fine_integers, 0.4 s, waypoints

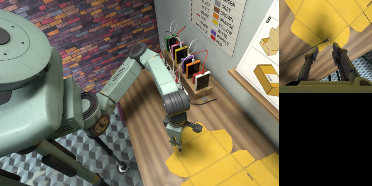R 537 -168 117, 1 0 -100, -66 -75 0, 43. Base. Camera 426 -462 798, 3 66 -75, 94 -28 -20
53671,-16794,11655,-29359,11149,-82,4341,0,0,0

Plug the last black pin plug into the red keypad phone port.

53767,-16201,11289,-23580,20768,-84,4343,-3,7,0
